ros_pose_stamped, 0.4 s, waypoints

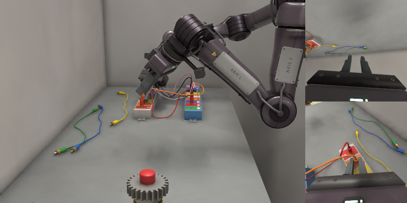R 619 40 60, 8 72 -69, 99 -11 0, 13. L 434 391 199, 64 0 -77, 0 100 0, 27. Base. Camera -12 1230 437, 43 -86 -28, -90 -44 -1
right_pose: {position: {x: 0.6191, y: 0.0403, z: 0.0603}, orientation: {x: -0.686, y: -0.613, z: -0.293, w: 0.261}}
right_gripper: {position: 0.0131}
left_pose: {position: {x: 0.4335, y: 0.3912, z: 0.1985}, orientation: {x: -0.001, y: 0.939, z: 0.002, w: 0.343}}
left_gripper: {position: 0.0268}
base: {forward: 0.0000, left: 0.0000, turn_left: 0.000}

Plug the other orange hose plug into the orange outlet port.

right_pose: {position: {x: 0.6198, y: 0.0393, z: 0.0499}, orientation: {x: -0.658, y: -0.647, z: -0.271, w: 0.273}}
right_gripper: {position: 0.0001}
left_pose: {position: {x: 0.4350, y: 0.3915, z: 0.1978}, orientation: {x: -0.002, y: 0.940, z: 0.001, w: 0.342}}
base: {forward: 0.0002, left: -0.0001, turn_left: 0.000}
